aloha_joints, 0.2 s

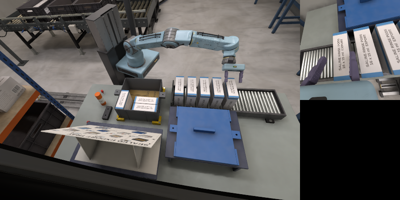R joints 11 63 41 47 -123 99 -115, 803 -111 199, 29 -77 -58, -93 -36 2, 61. Torso joints 446. Base. Camera 773 -769 813, -38 46 -80, 85 51 -12
[0.187, 1.098, 0.719, 0.817, -2.138, 1.730, -2.000, 0.85, 0.446, 0.000, 0.000, 0.000]

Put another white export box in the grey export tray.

[0.186, 1.098, 0.719, 0.814, -2.138, 1.728, -2.001, 0.85, 0.446, 0.000, 0.000, 0.000]
